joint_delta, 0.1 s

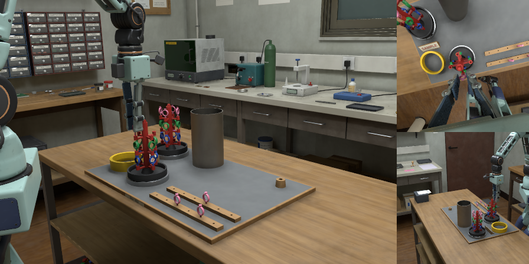R joints -33 13 7 117 0 50 15, 341 260 184, -2 2 -100, 42 -91 -2, 22. Torso joints 403. Base. Camera 215 -782 429, 27 93 -26, 96 -29 -3

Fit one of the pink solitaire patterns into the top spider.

R500503500503499494500499 B500500500
